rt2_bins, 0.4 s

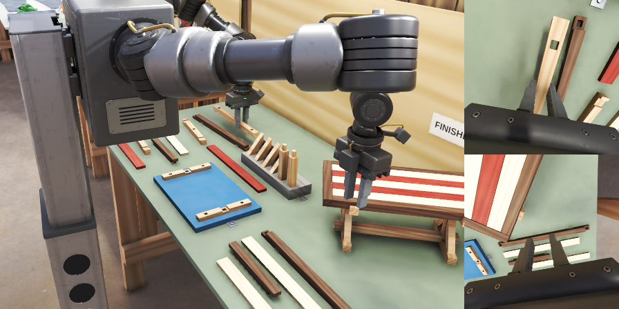R 441 -390 204, 0 0 -100, 12 -99 0, 28. L 517 363 56, 0 0 -100, -99 -13 0, 19. Base. Camera -108 -1026 714, 35 82 -46, 92 -39 1

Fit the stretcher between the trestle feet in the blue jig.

0 128 128 128 128 128 128 191 99 85 174 127 133 128 255 128 128 128
